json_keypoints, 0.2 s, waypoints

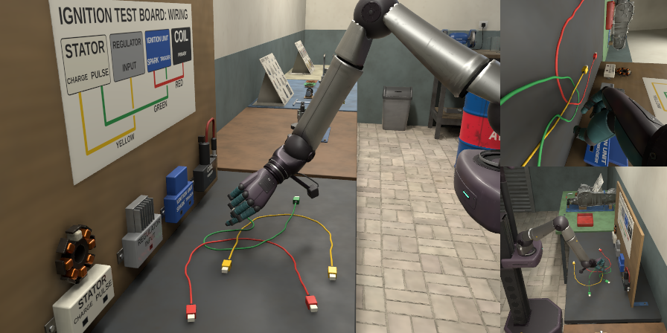R 642 -7 46, 74 0 -67, 0 100 -1, 16, tips 15 25 125, 15 69 126, 7 43 74, -10 40 66, -21 39 60. Base. Camera 384 954 515, 21 -92 -32, -98 -22 0
{"arm": {"points": [552.5, -6.5, 126.2, 641.6, -24.7, 45.9, 641.5, 11.2, 45.6], "thumb": [15.4, 25.0, 124.6], "index": [14.9, 68.8, 125.5], "middle": [6.7, 43.1, 73.5], "ring": [-9.9, 39.9, 65.9], "little": [-21.2, 38.7, 59.7]}, "base": [0.0, 0.0, 0.000]}

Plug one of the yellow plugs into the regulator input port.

{"arm": {"points": [550.5, -5.3, 137.6, 639.1, -24.5, 56.9, 639.6, 11.5, 56.9], "thumb": [15.1, 24.9, 124.6], "index": [14.7, 68.7, 125.6], "middle": [6.7, 43.2, 73.7], "ring": [-10.0, 39.9, 65.7], "little": [-21.3, 39.1, 59.4]}, "base": [0.1, 0.0, 0.000]}
